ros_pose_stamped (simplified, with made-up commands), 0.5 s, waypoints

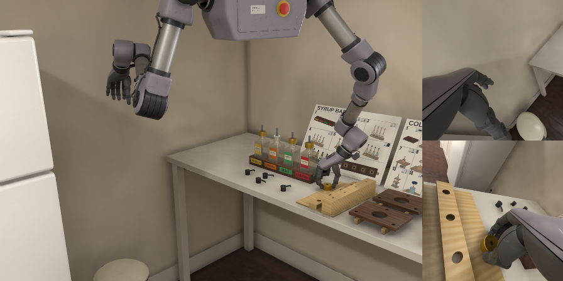R 44 -368 23, 0 0 -100, 57 82 0, 30, tips 14 22 124, 22 68 126, 5 68 125, -11 40 64, -27 37 57. L 430 331 396, 0 0 -100, -100 0 0, 96, tips 15 12 123, 26 -105 124, 5 -106 125, -16 -106 122, -40 -102 103. Base. Camera -1183 706 703, 87 -40 -29, -43 -90 -4
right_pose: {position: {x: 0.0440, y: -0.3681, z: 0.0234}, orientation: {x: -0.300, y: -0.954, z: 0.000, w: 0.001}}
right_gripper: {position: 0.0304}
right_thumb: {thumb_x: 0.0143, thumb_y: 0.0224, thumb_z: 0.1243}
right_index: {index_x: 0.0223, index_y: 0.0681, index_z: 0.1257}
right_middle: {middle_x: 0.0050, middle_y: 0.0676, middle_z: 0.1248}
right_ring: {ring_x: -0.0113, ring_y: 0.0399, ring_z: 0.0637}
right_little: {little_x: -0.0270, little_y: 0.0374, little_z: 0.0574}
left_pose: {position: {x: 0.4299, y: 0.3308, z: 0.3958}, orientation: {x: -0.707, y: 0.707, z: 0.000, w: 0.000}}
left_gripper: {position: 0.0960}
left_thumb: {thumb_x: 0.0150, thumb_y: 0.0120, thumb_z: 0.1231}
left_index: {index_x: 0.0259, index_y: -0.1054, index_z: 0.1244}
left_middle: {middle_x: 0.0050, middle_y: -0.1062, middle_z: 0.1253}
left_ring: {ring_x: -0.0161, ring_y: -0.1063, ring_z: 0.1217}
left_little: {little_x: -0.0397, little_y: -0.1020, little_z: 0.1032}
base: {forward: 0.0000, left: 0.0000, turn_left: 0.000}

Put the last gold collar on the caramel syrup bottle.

right_pose: {position: {x: 0.0525, y: -0.3673, z: 0.0595}, orientation: {x: -0.271, y: -0.963, z: 0.000, w: 0.001}}
right_gripper: {position: 0.0147}
right_thumb: {thumb_x: 0.0172, thumb_y: 0.0437, thumb_z: 0.1191}
right_index: {index_x: 0.0214, index_y: 0.0541, index_z: 0.1226}
right_middle: {middle_x: 0.0050, middle_y: 0.0585, middle_z: 0.1217}
right_ring: {ring_x: -0.0114, ring_y: 0.0404, ring_z: 0.0580}
right_little: {little_x: -0.0271, little_y: 0.0373, little_z: 0.0538}
left_pose: {position: {x: 0.4299, y: 0.3308, z: 0.3959}, orientation: {x: -0.707, y: 0.707, z: 0.000, w: 0.000}}
left_thumb: {thumb_x: 0.0150, thumb_y: 0.0119, thumb_z: 0.1231}
base: {forward: -0.0002, left: 0.0001, turn_left: 0.000}
